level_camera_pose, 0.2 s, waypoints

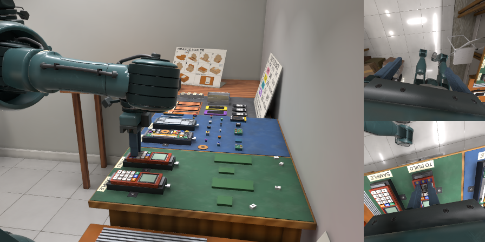R -132 384 811, -1 100 0, 16 0 99, 17. L -560 159 1051, 0 100 0, 88 0 -47, 110. Base. Camera 428, 0 34 94, 100 0 0
R467596453499600500516500599017 L360540513500600500588500453110 B500500500

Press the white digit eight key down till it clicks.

R467595453500600500516500599007
